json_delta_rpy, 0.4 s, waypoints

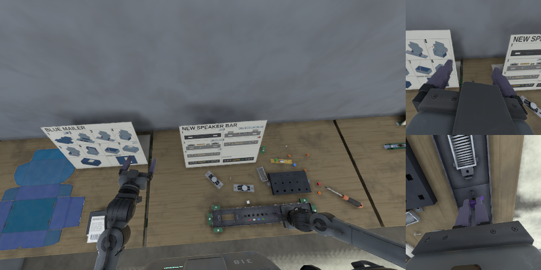R 85 -412 40, 0 0 -100, -100 0 0, 14. L 371 252 312, 89 -6 -46, -15 -98 -15, 94. Base. Head -4 68. Camera 217 -4 945, 38 -3 -93, -7 -100 0

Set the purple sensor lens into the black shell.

{"right": {"position": {"x": 0.2, "y": -0.6, "z": -12.5}, "rotation": {"roll": -0.1, "pitch": 0.0, "yaw": 0.0}, "grip": 0.11}, "left": {"position": {"x": 0.0, "y": -0.1, "z": 0.0}}, "base": {"forward": 0.1, "left": 0.0, "turn_left": 0.0}}
